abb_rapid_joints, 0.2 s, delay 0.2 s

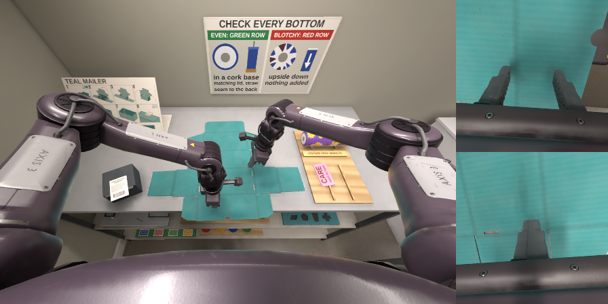R joints 75 27 -98 71 -65 7 44, 520 -101 59, -10 26 -96, 99 0 -11, 0. L joints 85 16 -122 101 -58 -13 83, 380 50 32, 4 0 -100, -100 0 -4, 55. Torso joints 824. Base. Head 0 54. Camera 131 -1 704, 58 0 -82, 0 -100 0
T_ROB_R: MoveAbsJ [74.8,27.5,-98.1,70.9,-65.1,7.0,43.7], vmax, fine, tool0;
T_ROB_R: g_MoveTo 0.0;
T_ROB_L: MoveAbsJ [85.2,16.4,-122.1,101.4,-57.5,-13.2,82.9], vmax, fine, tool0;
T_ROB_L: g_MoveTo 54.6;
Set_torso [823.9];
Set_base [0.0,0.0,0.0];
Set_head [0.0,54.5];

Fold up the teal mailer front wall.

T_ROB_R: MoveAbsJ [74.1,27.0,-98.4,69.8,-64.4,6.8,43.1], vmax, fine, tool0;
T_ROB_L: MoveAbsJ [82.2,19.5,-128.0,118.0,-57.3,-41.9,94.1], vmax, fine, tool0;
Set_base [0.2,0.0,0.0];
